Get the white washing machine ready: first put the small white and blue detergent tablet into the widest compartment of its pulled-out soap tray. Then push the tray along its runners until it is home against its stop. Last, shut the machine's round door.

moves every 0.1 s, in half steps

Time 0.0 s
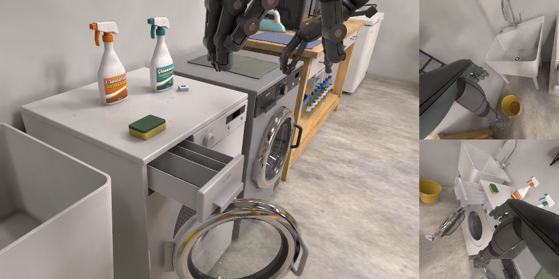C530 R572569485500600500403500477114t518487647i525624648m505625649r485625645l467623622e647464540 L516521336500600500597500523114t518513647i525376648m505376649r485375645l467377622e597530328

R504496500 L504498498
Rm500498500
Ri497500500m500477498r500488501l500497501
Ri495500500m500448482r500451492l502474508
Ri494500499m502436454r502430465l507437495
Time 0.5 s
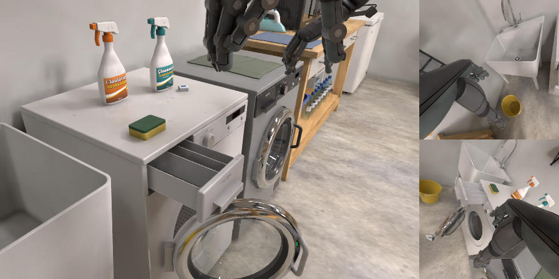C530 R572569485500600500403500477098t518487647i521623648m504583639r485590642l468605629e647464540 L516521336500600500597500523114t518513647i525376648m505376649r485375645l467377622e597530328

Rm503455450r503442437l509429462
Ri498502499m502481465r503474445l506455446
Rl501488458
Rm500498492l500500484
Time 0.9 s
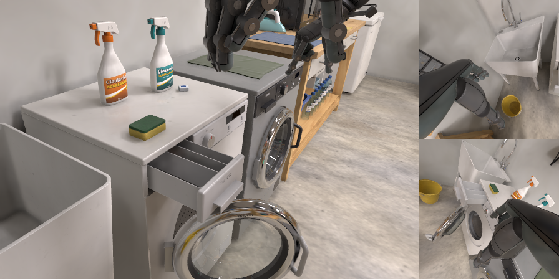C530 R572569485500600500403500477081t518487647i518621649m507552594r488548580l474546576e647464540 L516521336500600500597500523114t518513647i525376648m505376649r485375645l467377622e597530328

Ri499500500m500500494r500500498l500501493
R496494505501504502500t500503501i500496500l501501496
R480494513500510504500t500507501i500493500
R459494526498518505500t500510501i500491500
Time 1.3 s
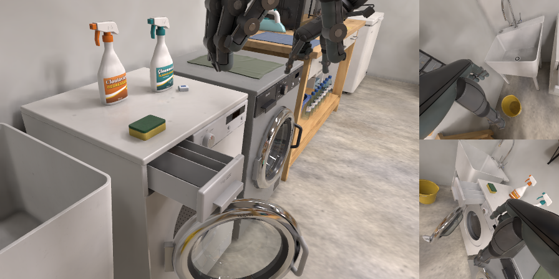C530 R570568486499600500402499481073t518492648i518614649m507552588r488548579l475546571e648465540 L516521336500600500597500523114t518513647i525376648m505376649r485375645l467377622e597530328

R439496539496526509500t500511500i500490500
R424496549497534511500t500510500i500490500
R414496556497538511500t500510500i500489500
R407496560497540511500t500510500i500490500
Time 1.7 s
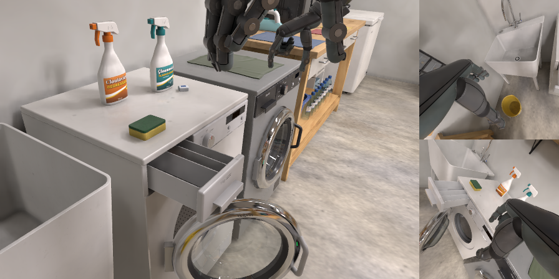C530 R555568496493600498400493502053t518506648i518601649m507552588r488548579l475546571e649477541 L516521336500600500597500523114t518513647i525376648m505376649r485375645l467377622e597530328

R404496563497542511500t500511500i500489500
R404496562497542511500t500511500i500489500
R403496564496542509500t500510500i500495500
R402496562496540509500t500499500i500499500
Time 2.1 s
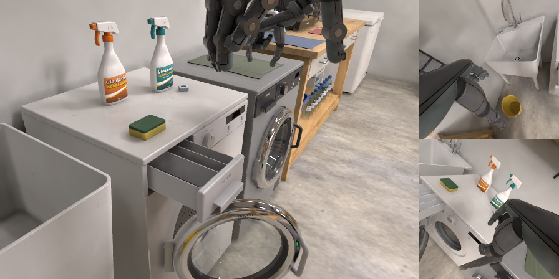C530 R536568508488599497405489528035t518518648i518591649m507552588r488548579l475546571e646495538 L516521336500600500597500523114t518513647i525376648m505376649r485375645l467377622e597530328

R402496562496540509500t500510499i501488498m500500498r500500498l500500499
R401494561497540506500t499500500i500498500m501500500r500500501l501500500
R401494561497542506500t500504500m500500501r500500501l501500500
R400494559494542505500t500501500r500500501l500500501
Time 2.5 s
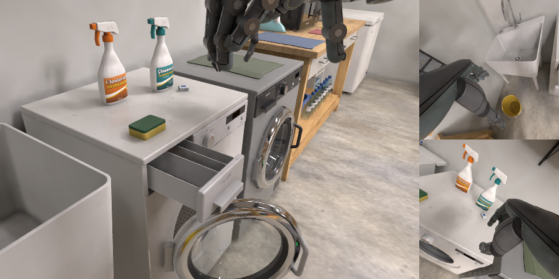C530 R518568519484599497415488551031t518521648i518588649m507552588r488548579l475546571e635510532 L516521336500600500597500523114t518513647i525376648m505376649r485375645l467377622e597530328

R401494556494542505500
R403492555494542505500
R403490553496542505500
R407488551495542503500
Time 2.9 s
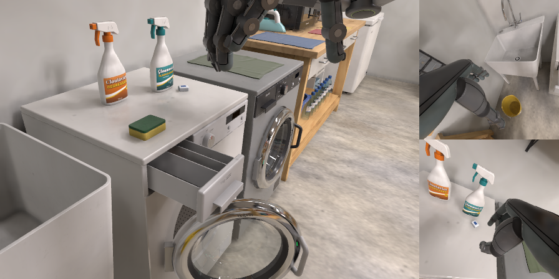C530 R499567530481598496431490572030t518523648i518589649m507552589r488548579l474546571e618520522 L516521336500600500597500523114t518513647i525376648m505376649r485375645l467377622e597530328

R410486547493542504500
R415484544493542504500
R418482542495542503500
R427480538496542502500
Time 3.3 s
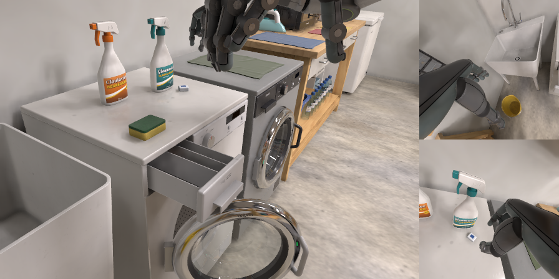C530 R483565539479598495452494587030t518523648i518589649m507552589r488548579l474546571e597521510 L516521336500600500597500523114t518513647i525376648m505376649r485375645l467377622e597530328

R434480534497540504500
R449482527499534503500
R463482519499526503500
R480486510501518502500
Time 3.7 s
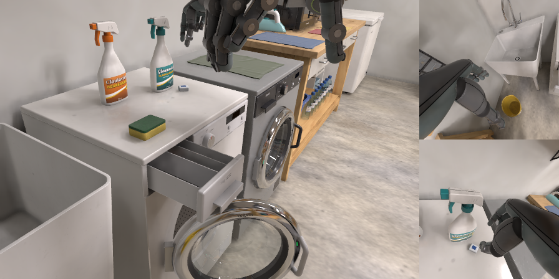C530 R473563543478597496470497595030t518523648i518589649m507552589r488548579l474546571e580514498 L516521336500600500597500523114t518513647i525376648m505376649r485375645l467377622e597530328

R494490505
hold
hold
hold
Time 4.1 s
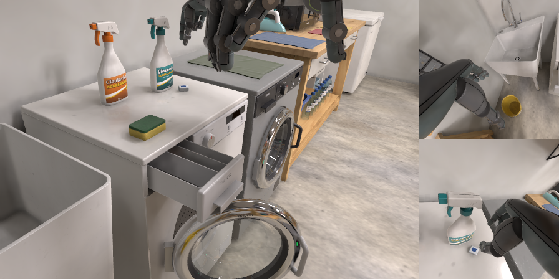C530 R473562544477597498472496596030t518523648i518589649m507552589r488548579l474546571e577513496 L516521336500600500597500523114t518513647i525376648m505376649r485375645l467377622e597530328

hold
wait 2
R507492496
R509492495
R509492495
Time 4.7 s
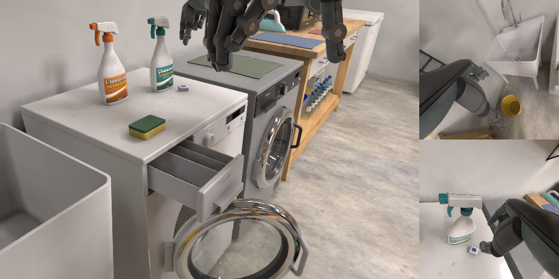C530 R473562544477597498472495596030t518523648i518589649m507552589r488548579l474546571e578513496 L516521336500600500597500523114t518513647i525376648m505376649r485375645l467377622e597530328

hold
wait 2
R504498498 L504500498
R505506497e488506490 L504510498e497508499
R505522497e488520490 L504524498e497522499
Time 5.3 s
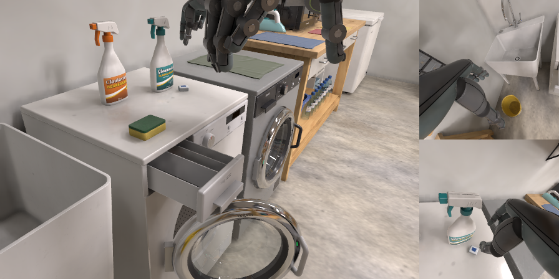C530 R473562544477597498472495596030t518523648i518589649m507552589r488548579l474546571e578513497 L516522336500600500597500523114t518513647i525376648m505376649r485375645l467377622e597531328

R505538497e490536489 L504540498e497538499
R504550498e489544488 L502552499e500548500
R504554498e489546488 L502556499e503552501
R504550498e490544489 L504552498e500550500
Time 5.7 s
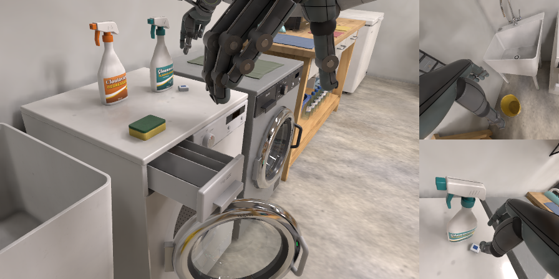C530 R473571544477597498472496596030t518523648i518589649m507552589r488548579l474546571e578522496 L516531336500600500597500523114t518513647i525376648m505376649r485375645l467377622e597539328

R505544497e490544489 L505546497e499546498
R505542497e491542491 L505544497e497546499
R506544499e490542489 L504546498e497546499
R504544500e488542490 L502546499e497546499
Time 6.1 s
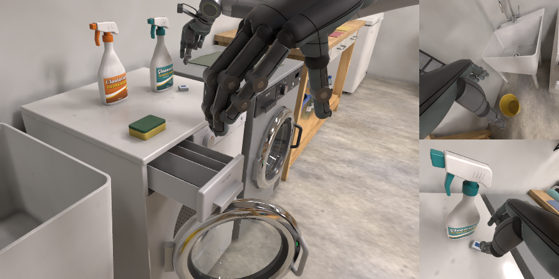C530 R473580544477597498472495596030t518523648i518589649m507552589r488548579l474546571e578531496 L516540336500600500597500523114t518513647i525376648m505376649r485375645l467377622e598548328

R504546498e488544490 L502548499e497546499
R503542496e489544492 L504544498e496546497
R505544497e491544491 L504546498e496546497
R505542497e491544491 L504544498e496544497
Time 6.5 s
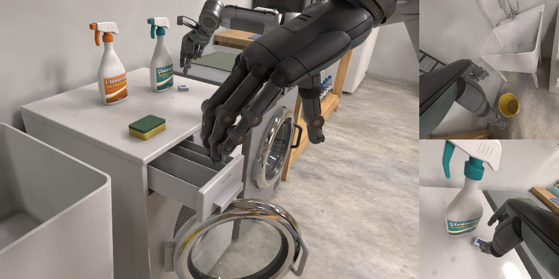C530 R473589544477597498472495596030t518523648i518589649m507552589r488548579l474546571e578540496 L516549336500600500597500523114t518513647i525376648m505376649r485375645l467377622e598557328

R506540499e491542491 L504544498e496544497
R504532498e490540494 L504536498e494540497
R504520498e490528494 L504522498e491526496
hold
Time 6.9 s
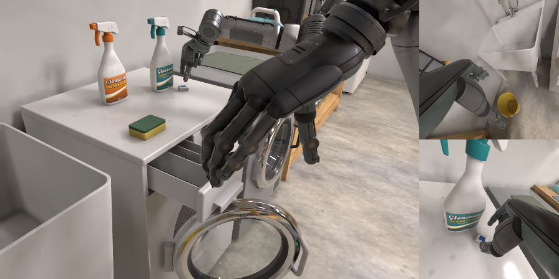C530 R473596544477597498472495596030t518523648i518589649m507552589r488548579l474546571e578548497 L516556336500600500597500523114t518513647i525376648m505376649r485375645l467377622e597565328

hold
hold
hold
hold
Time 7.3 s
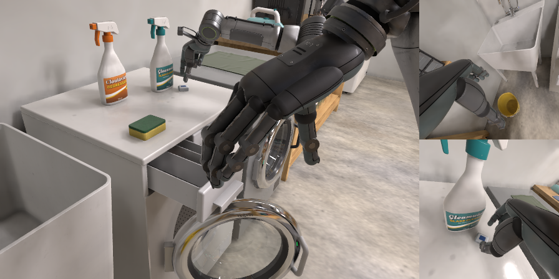C530 R473596544477597498472495596030t518523648i518589649m507552589r488548579l474546571e578548497 L516556336500600500597500523114t518513647i525376648m505376649r485375645l467377622e597565328

hold
R504510498500506500500
R504522495500512500500
R503536494500518500500
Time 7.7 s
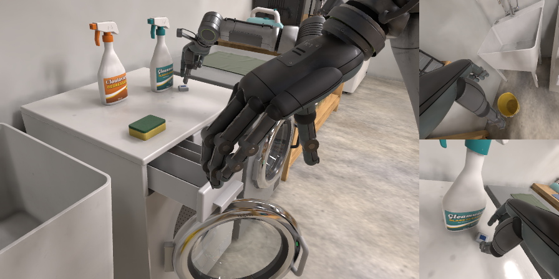C530 R473599544477597499475496597030t518523648i518589649m507552589r488548579l474546571e577548495 L516556336500600500597500523114t518513647i525376648m505376649r485375645l467377622e597565328

R503544494500520500500
R504544495
R504538495500508500500
R506520499
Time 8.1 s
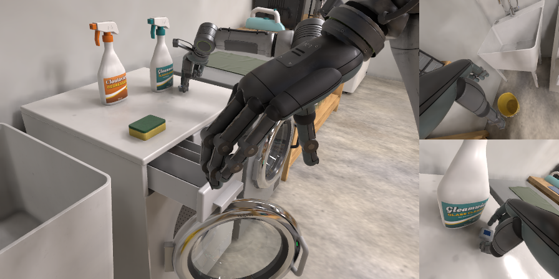C530 R473607543478597500484496599030t518523648i518589649m507552589r488548579l474546571e573549490 L516556336500600500597500523114t518513647i525376648m505376649r485375645l467377622e597565328

R505508497
R505504497502500499500
R505504497t500502500i500498500
Rt500505500i500495500
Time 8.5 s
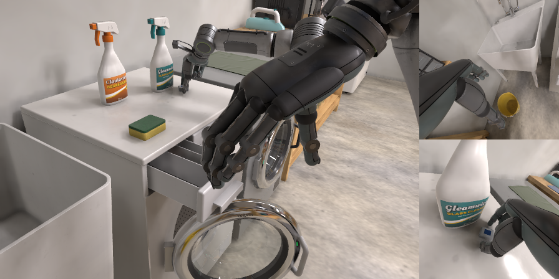C530 R473607543478597500485496599029t518523648i518588649m507552589r488548579l474546571e572548489 L516556336500600500597500523114t518513647i525376648m505376649r485375645l467377622e597565328

hold
Ri499495500 L502498499
Ri499495500
Rt500505500i500495500
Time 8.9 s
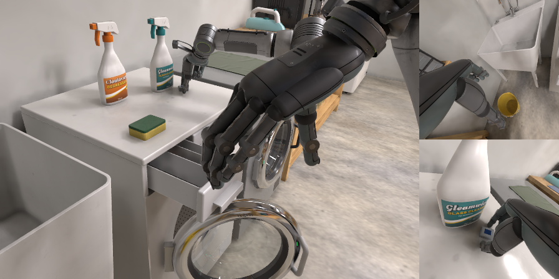C530 R473607543478597500485496599025t518524648i518583649m507552589r488548579l474546571e572548489 L516556336500600500597500523114t518513647i525376648m505376649r485375645l467377622e597565328

Ri500494500
Ri500494500
Rt500506500i500494500
Rt500506500i501494500
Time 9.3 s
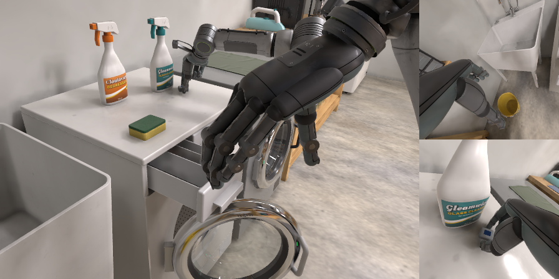C530 R473607543478597500485497599021t518525648i518576650m507552589r488548579l474546571e572548489 L516556336500600500597500523114t518513647i525376648m505376649r485375645l467377622e597565328

Rt500507500i501494500
Rt500508500i501494500
Rt500506499i500496499l500500499
Rt501513497i501490496m500500497r500500497l501500497
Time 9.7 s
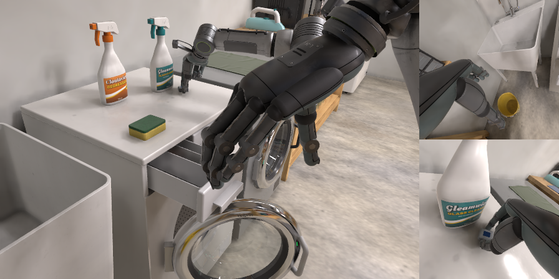C530 R473607543478597500485496599017t518527649i519572650m507552589r488548579l474546571e572548489 L516556336500600500597500523114t518513647i525376648m505376649r485375645l467377622e597565328

Rt501521495i502484494m500500496r500500496
Rt502524494i503483493l501501497
Rt501523494i503483494m500500496r500500496l501501497
Rm500500496l501501497
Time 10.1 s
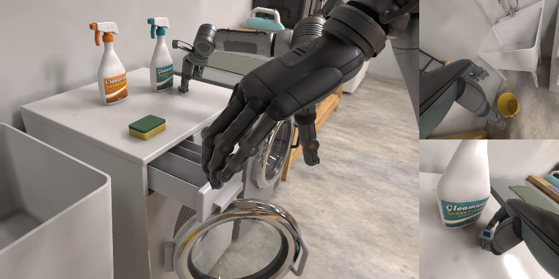C530 R473607543478597500485497599016t518528648i519570649m507552584r488548574l475547567e572548489 L516556336500600500597500523114t518513647i525376648m505376649r485375645l467377622e597565328

Rm500500496r500500497l500500497
Ri503482494m500500496r500501497l500500497
hold
Ri503481493m500500496r500501497l500501497
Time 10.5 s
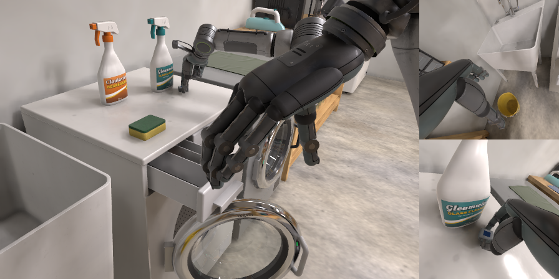C530 R473607543478597500485496599015t518528648i519571650m507552579r489548571l475548564e572548489 L516556336500600500597500523114t518513647i525376648m505376649r485375645l467377622e597565328

R506502499
R506484499m500500497r499501497l500501498
R506464495m500501498l500501499
R506446468504496495500t501519496i502484494m500501498r499502498l500501499
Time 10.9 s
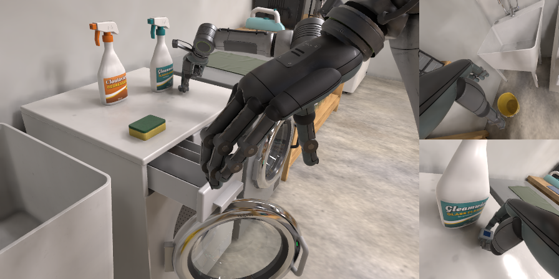C530 R473606543478598501485496599015t518529648i519571649m508553576r488549567l474549561e573548490 L516556336500600500597500523114t518513647i525376648m505376649r485375645l467377622e597565328

R509442435506492490500t501513498i501489497
R510456402508486485500t501515497i501487496r500502499
R509472383508484480500t501517496i502485495
R508486372510480479500t502518496i503482494
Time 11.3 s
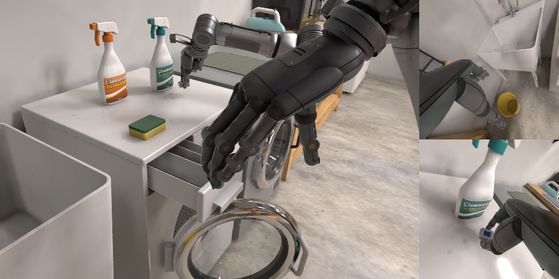C530 R474598529485599504478493597016t518529648i518572650m508553575r488551566l474550560e575554489 L516556336500600500597500523114t518513647i525376648m505376649r485375645l467377622e597565328

R509490369510480481500t502520495i504481493
R510490368511478483500t502521495i504480493
R510488368510478484500
R510490368509476486500
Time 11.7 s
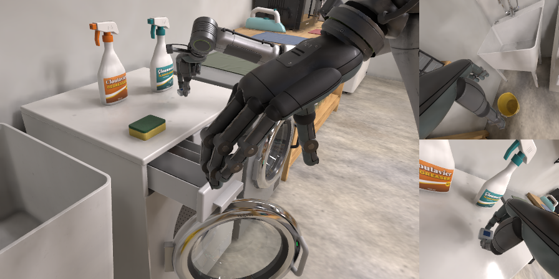C530 R476597506495599510464489593015t518529648i521571650m508553575r488551566l474550560e574562480 L516556336500600500597500523114t518513647i525376648m505376649r485375645l467377622e597565328

R510492368509476486500
R510494368510476488500
R510494368508476489500
R511496370508474489500
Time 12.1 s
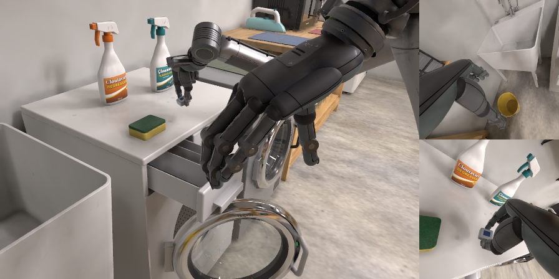C530 R477596482500599516450487586015t518529648i521571650m508553575r488551566l474550560e573569467 L516556336500600500597500523114t518513647i525376648m505376649r485375645l467377622e597565328

R512498372509474491500
R512504372507474492500
R514508371507474492500t503518496i501483494
R515514373507474492500t502516496i500485494
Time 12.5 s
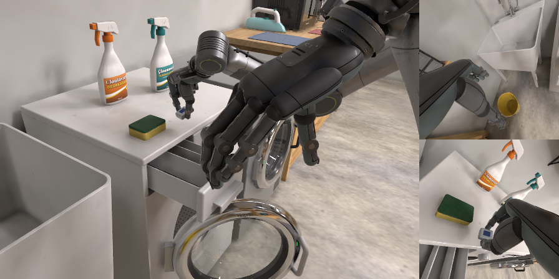C530 R479597459503598521436486575015t518529648i520571650m508553575r488551566l474550560e573576452 L516556336500600500597500523114t518513647i525376648m505376649r485375645l467377622e597565328

R514520375508472494500t502510498i499490497
R514526380506474495500
R514532389504474495500
R514536396504476495500
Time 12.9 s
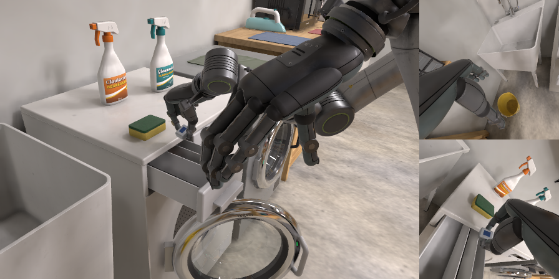C530 R481601438503597526424485563016t519529648i518572650m508553575r488551566l474550560e576582436 L516556336500600500597500523114t518513647i525376648m505376649r485375645l467377622e597565328

R514538405504478495500
R511532422503482496500
R509524443503486496500
R506512468
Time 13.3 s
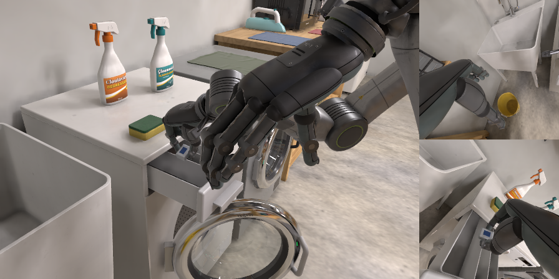C530 R482608423502596528416486553016t519529648i518572650m508553575r488551566l474550560e580585425 L516556336500600500597500523114t518513647i525376648m505376649r485375645l467377622e597565328

R504502487500496500500t500510498
hold
R504496498
hold
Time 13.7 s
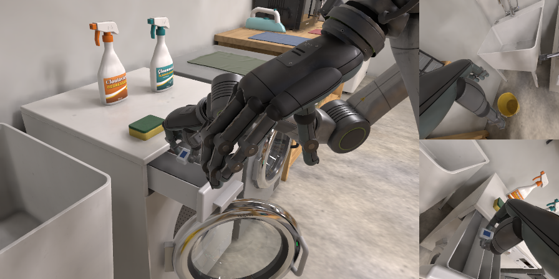C530 R483608421502596528415487551016t519529648i518572650m508553575r488551566l474550560e581585424 L516556336500600500597500523114t518513647i525376648m505376649r485375645l467377622e597565328

hold
Rt499510498i502489497
R502498499
R500498500
hold
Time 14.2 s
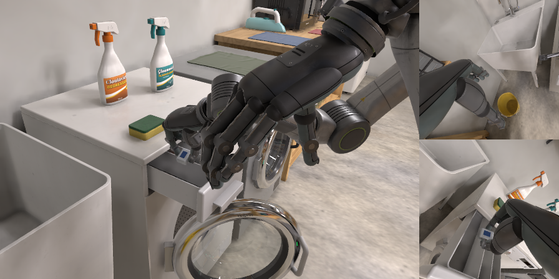C530 R483609421502596528415487551016t518529648i519572650m508553575r488551566l474550560e581585424 L516556336500600500597500523114t518513647i525376648m505376649r485375645l467377622e597565328

hold
hold
R504514498
R504532495497500499500
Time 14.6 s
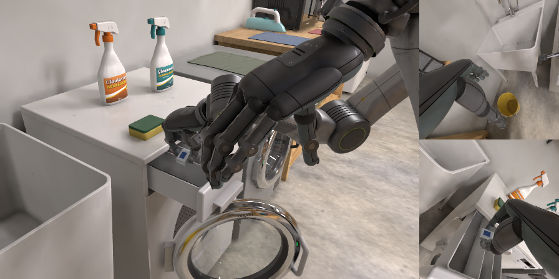C530 R482610421502596528415487551016t518529648i519572650m508553575r488551566l474550560e581585424 L516556336500600500597500523114t518513647i525376648m505376649r485375645l467377622e597565328

R506554495
R504564495497500499500
R505570497
R504568498t500511498i502488496
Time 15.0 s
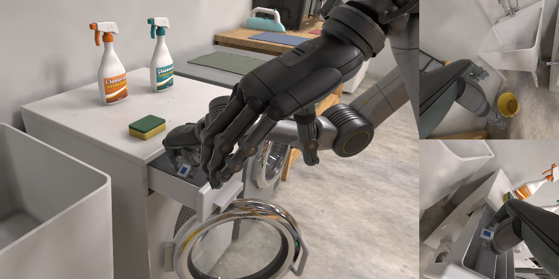C530 R483622421503596527415488552016t518529648i519572650m508553575r488551566l474550560e583588424 L516556336500600500597500523114t518513647i525376648m505376649r485375645l467377622e597565328

R504560498t500513497i502486495
R502550499t500515497i502484495
R504538498t500518496i502483494
R504526498t500512498i501489497
